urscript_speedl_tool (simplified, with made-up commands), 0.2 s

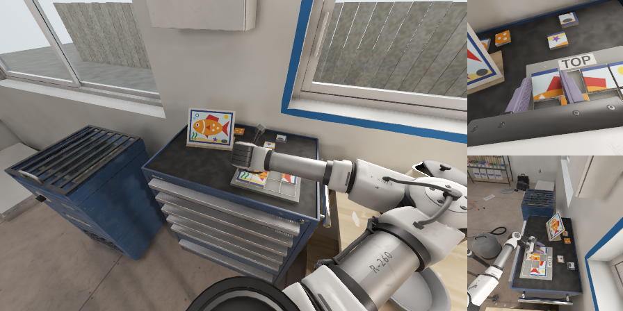R 83 441 520, 25 60 76, 95 0 -31, 49. Base. Camera 1468, 0 66 75, 100 0 0

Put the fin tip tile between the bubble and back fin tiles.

speedl(in_tool([-0.024, 0.138, 0.039, -0.07, -0.01, 0.08]), a=5)
rq_move(165)
set_base([0.000, 0.000, 0.00])
